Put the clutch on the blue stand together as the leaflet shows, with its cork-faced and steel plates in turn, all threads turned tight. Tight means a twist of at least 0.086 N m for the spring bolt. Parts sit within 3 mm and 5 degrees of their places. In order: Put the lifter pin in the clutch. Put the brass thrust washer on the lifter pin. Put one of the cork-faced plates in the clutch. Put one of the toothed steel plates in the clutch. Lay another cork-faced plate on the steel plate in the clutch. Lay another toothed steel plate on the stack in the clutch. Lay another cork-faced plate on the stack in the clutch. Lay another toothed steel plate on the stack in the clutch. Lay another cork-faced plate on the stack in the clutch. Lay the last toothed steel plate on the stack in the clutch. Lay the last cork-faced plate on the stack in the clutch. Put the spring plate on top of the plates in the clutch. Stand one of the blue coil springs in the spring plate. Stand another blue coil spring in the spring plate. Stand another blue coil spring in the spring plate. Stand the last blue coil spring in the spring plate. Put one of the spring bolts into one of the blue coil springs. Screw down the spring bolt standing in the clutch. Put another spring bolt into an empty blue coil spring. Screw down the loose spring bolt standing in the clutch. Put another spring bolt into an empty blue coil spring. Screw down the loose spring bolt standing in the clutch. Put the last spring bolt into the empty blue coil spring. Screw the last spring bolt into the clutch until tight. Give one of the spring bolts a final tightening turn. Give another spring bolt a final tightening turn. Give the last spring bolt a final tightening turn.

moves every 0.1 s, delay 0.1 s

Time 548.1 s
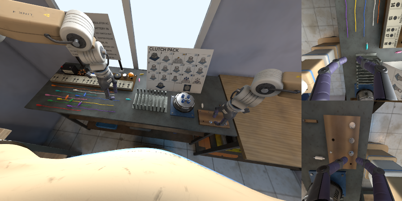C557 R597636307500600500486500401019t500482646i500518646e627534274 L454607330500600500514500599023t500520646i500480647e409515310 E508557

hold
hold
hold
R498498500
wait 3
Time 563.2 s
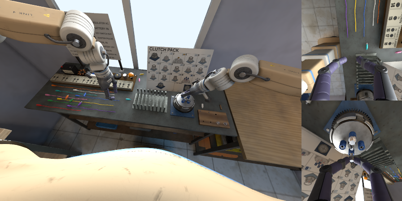C557 R555622342472589537420500439007t500488645i500511646e615545283 L454607330500600500514500599023t500520646i500480647e409516310 E508557

R500503499
hold
hold
hold
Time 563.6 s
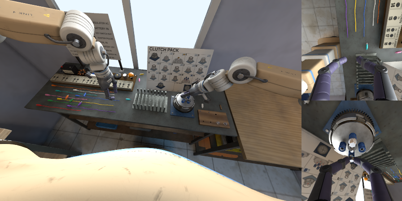C557 R555623342472589537420500439010t500486646i500513646e615546283 L454607330500600500514500599023t500520646i500480647e409516310 E508557

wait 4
Rt500507498i500491497
Rt500499500i500499500
Rt500498500i500502500
R500499499t500498500i500502500
hold
hold
R500492498
R500481498
R500477499500491496500
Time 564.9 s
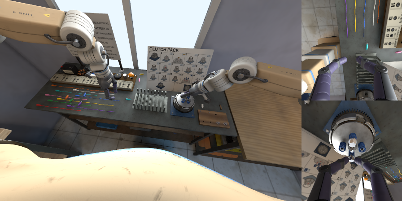C557 R555621342472589537420500439012t500485646i500514646e616544283 L454607330500600500514500599023t500520646i500480647e409516310 E508557

R500485500498474490500t500499500i500501500
R499493501497461486500i500502500
R499496502496454483500t500499500
R499497501496451481500t500499500
